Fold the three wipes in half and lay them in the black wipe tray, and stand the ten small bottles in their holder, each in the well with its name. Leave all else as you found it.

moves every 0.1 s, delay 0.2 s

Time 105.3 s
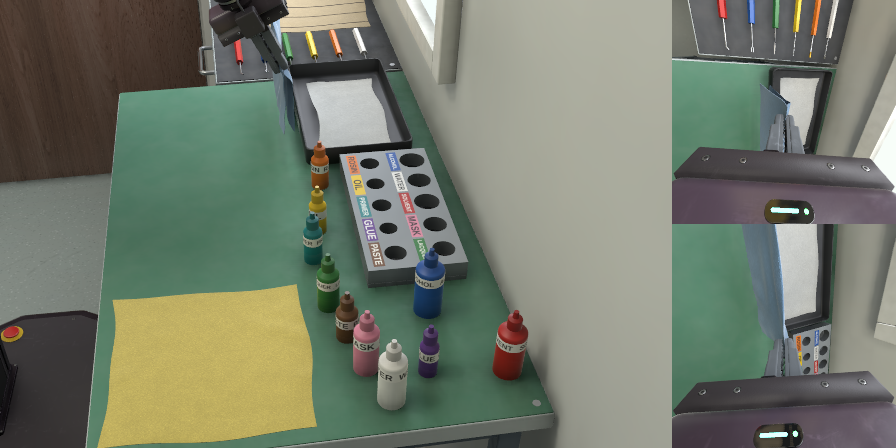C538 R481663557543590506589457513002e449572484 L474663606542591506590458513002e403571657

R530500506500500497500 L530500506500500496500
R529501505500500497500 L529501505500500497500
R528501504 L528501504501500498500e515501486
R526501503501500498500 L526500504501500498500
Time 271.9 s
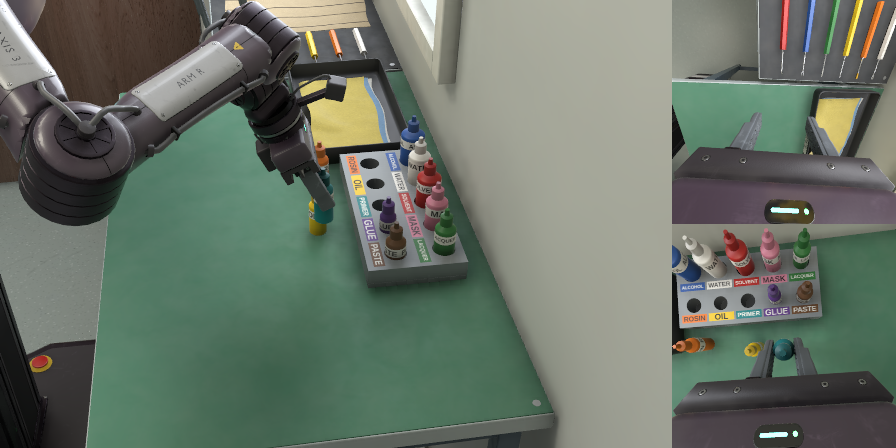C538 R501677493542591506515500401026e445614420 L451669613520598502597479515060e378579651

R515499525
R514499523
R515499519
R516503514
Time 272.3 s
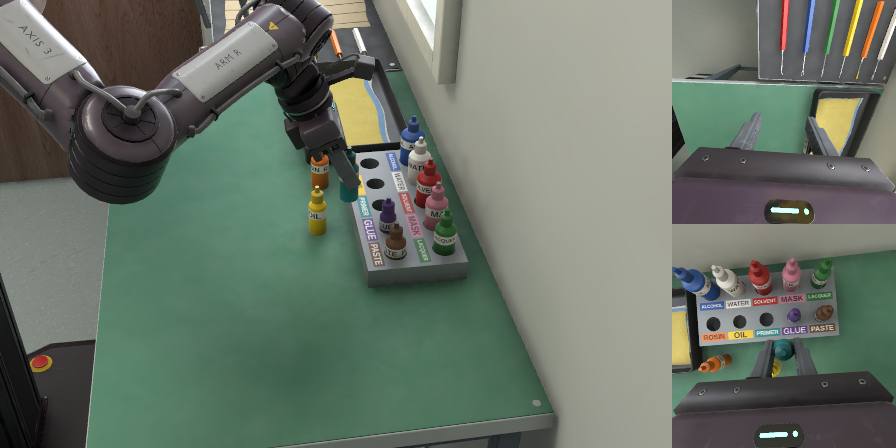C538 R509676504541591506514499401026e452616432 L451669613520598502597479515060e378579651

R516506510
R513509506
R510510504
R507510502
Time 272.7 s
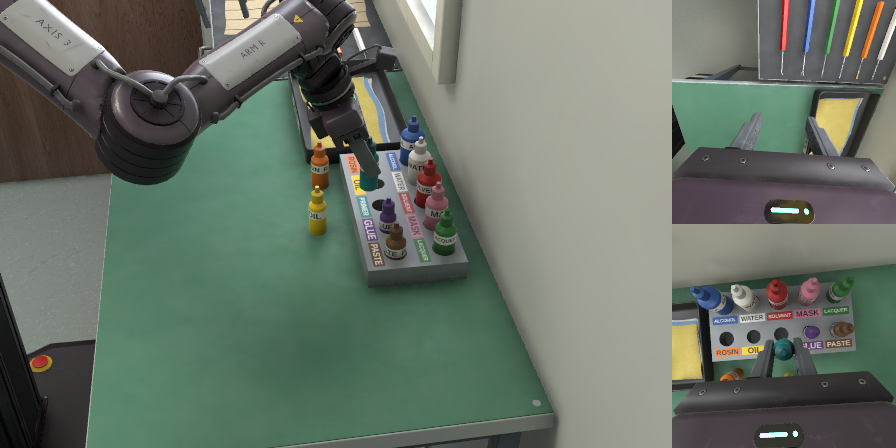C538 R516678510541591505515499401026e455616437 L451669613520598502597479515060e378579651

R504511500
R502510499
R500508500
R499506499
